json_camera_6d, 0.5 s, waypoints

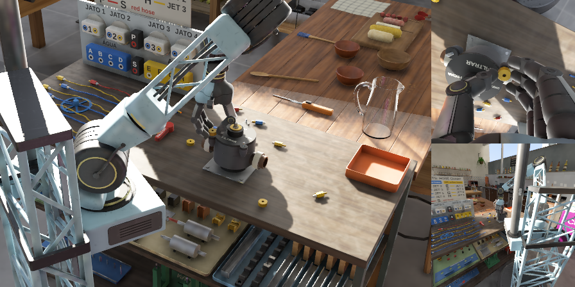R -7 -48 1924, -4 83 56, -98 -14 15, 23, tips 0 -22 176, 30 17 177, 0 24 179, -30 17 178. Base. Camera 2010, 4 -83 -56
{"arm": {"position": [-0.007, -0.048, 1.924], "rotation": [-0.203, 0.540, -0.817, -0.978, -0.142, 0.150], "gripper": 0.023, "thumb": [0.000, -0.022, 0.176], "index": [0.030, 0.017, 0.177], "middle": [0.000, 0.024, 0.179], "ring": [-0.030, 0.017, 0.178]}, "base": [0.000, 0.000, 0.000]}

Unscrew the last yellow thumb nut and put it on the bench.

{"arm": {"position": [-0.007, -0.052, 1.924], "rotation": [0.455, 0.511, -0.729, -0.890, 0.228, -0.396], "gripper": 0.008, "thumb": [0.000, -0.015, 0.174], "index": [0.030, 0.015, 0.177], "middle": [0.000, 0.014, 0.176], "ring": [-0.030, 0.016, 0.178]}, "base": [0.000, 0.000, 0.000]}
